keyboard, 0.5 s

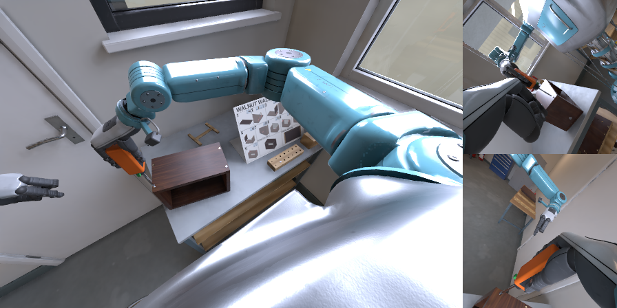R -277 331 233, -14 99 -2, -97 -14 -21, 38, tips 11 12 128, 23 65 129, 3 64 135. L -452 379 161, 25 93 27, -92 32 -23, 0, tips 21 -44 81, 17 -48 124, 6 -43 74. Base. Head -34 52. Camera 1468, 0 79 61, 100 0 0

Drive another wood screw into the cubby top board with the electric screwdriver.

R> f2 x15
